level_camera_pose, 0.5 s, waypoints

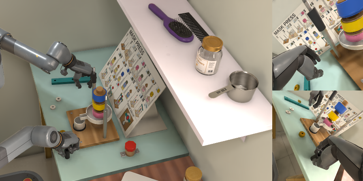R -174 1322 1040, 0 100 0, 66 0 75, 16, tips 17 30 123, 25 63 125, 6 62 124, -13 40 67. L -133 1268 1374, 0 100 0, -95 0 -33, 28, tips 16 -25 123, 26 -69 125, 6 -69 125, -13 -40 67. Base. Camera 1350, 5 68 73, 100 -8 0
R456830510500600500566500575016t500500500i500500500m500500500r500500500 L467817594500600500405500467028t500500500i500500500m500500500r500500500 B500500500

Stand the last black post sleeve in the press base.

R456830510500600500566500575000t502522493i499487496m500488496r500500496 Lr500500499
